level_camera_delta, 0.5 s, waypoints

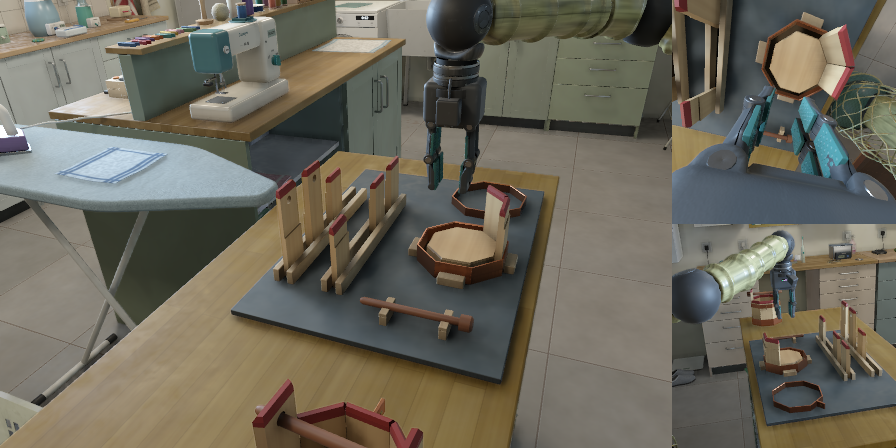R 162 339 763, 1 100 -1, 92 -1 -39, 34. Camera 532, -2 48 88, 100 5 0

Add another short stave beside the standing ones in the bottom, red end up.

R318537486500499500500
